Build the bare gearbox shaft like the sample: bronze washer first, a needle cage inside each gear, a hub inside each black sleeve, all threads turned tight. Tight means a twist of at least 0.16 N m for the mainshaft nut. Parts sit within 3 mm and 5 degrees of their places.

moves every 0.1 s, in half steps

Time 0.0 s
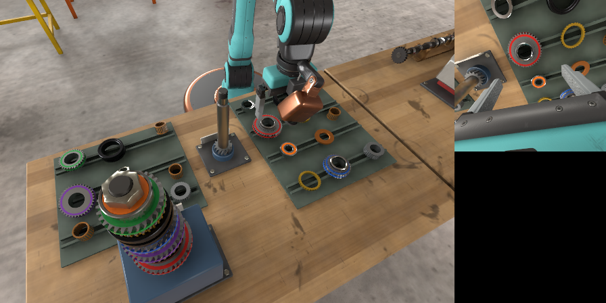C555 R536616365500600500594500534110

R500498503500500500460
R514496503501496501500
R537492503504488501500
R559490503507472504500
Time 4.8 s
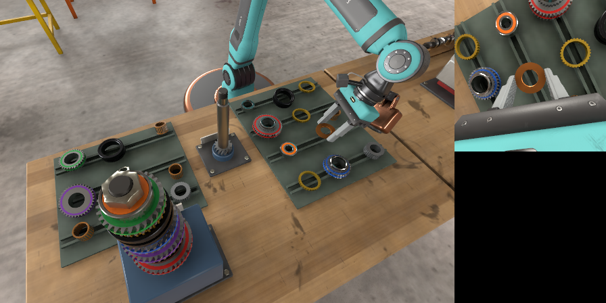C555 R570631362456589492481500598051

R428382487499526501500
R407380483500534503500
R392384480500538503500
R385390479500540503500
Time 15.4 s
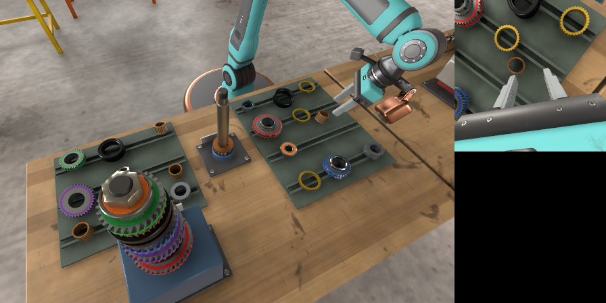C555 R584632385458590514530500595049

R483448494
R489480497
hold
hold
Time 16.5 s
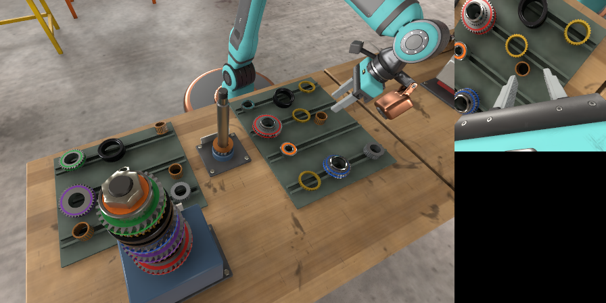C555 R579626383456589512527500596049

R459498485500480500500
R465498485500482500500
R472498489500488500500
R483498494
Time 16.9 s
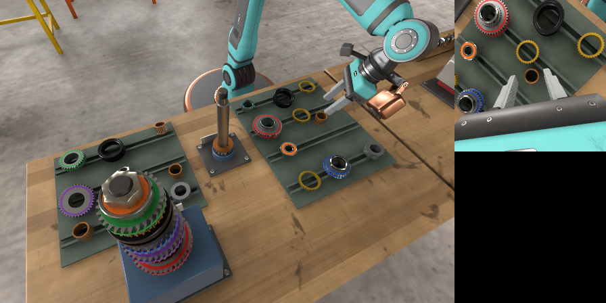C555 R573626380456589508518500598049

hold
hold
hold
R500518500
R500538500499500501500
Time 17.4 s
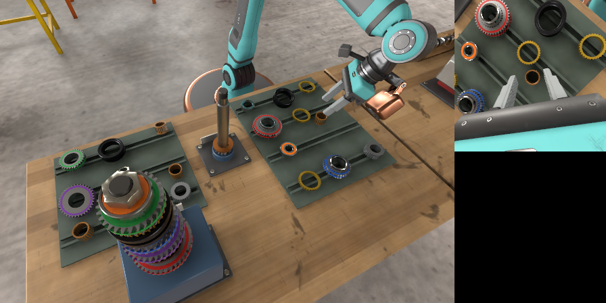C555 R573627380456589508517500598049

R500556500
R500556503
R497546503
R499530501
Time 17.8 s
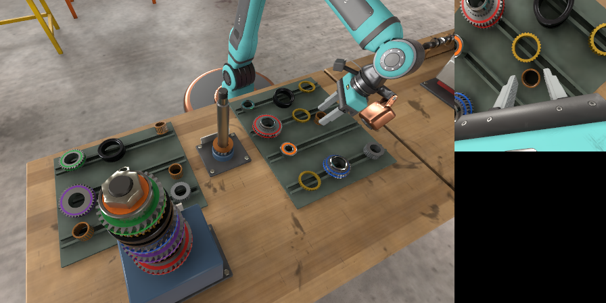C555 R573637380455589508517500598049

R499514501
hold
hold
hold
R499498501500500500492
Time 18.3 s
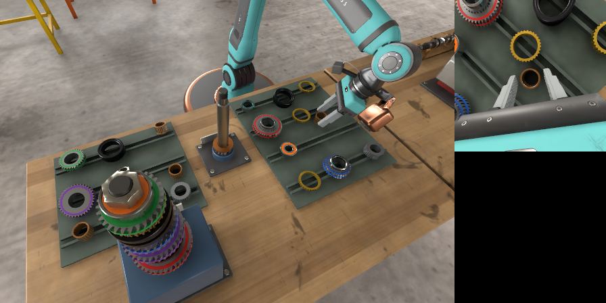C555 R573639380455589507517501598049

hold
R499498501500500500492
hold
R499498501500500500492
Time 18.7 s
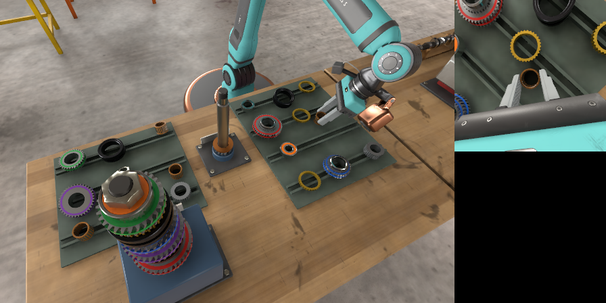C555 R573639380455589508517500598034

hold
R499498501500500500492
hold
R497484500
R494460500
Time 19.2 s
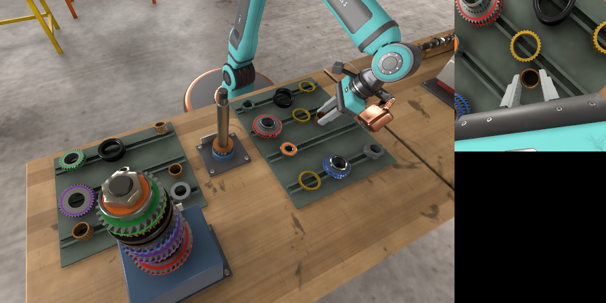C555 R573639380455589508517500598033

R486430494
R472404489
R453390479
R433386470
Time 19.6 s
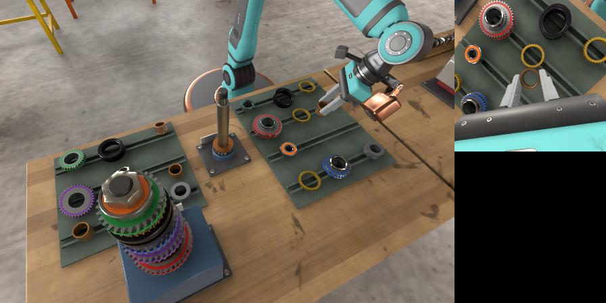C555 R569624378455589508517500598033

R416388465
R404394461
R395402458
R390410458
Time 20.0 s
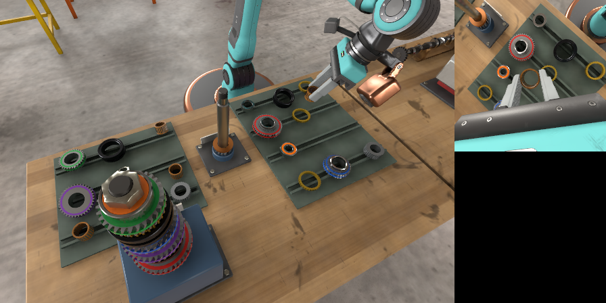C555 R554606371455589508517500598033

R385416456
R384420455
R381424452
R378428452
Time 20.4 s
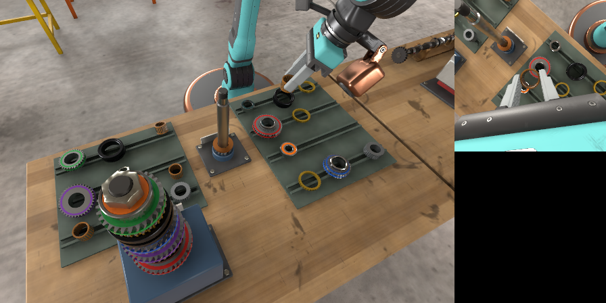C555 R534592363456589508517500598033

R374434451
R373442449
R378452452
R388466456
